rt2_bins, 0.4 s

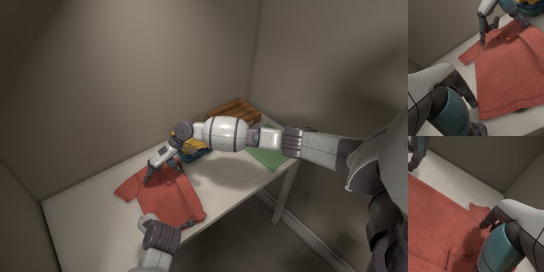R 762 -236 806, 7 11 -99, 50 86 13, 105, tips 28 -33 144, 21 129 153, 9 55 93. L 581 -9 819, 2 1 -100, -97 25 -2, 20, tips 21 -30 154, 23 -86 155, 9 -54 93. Base. Camera 192 223 1701, 43 -60 -68, -82 -57 -2

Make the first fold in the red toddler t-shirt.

0 131 133 128 124 131 128 60 124 140 133 128 128 128 128 128 128 128 128 128 128 128 128 212 128 128 128 128 128 128 128 128 128 128 128 128
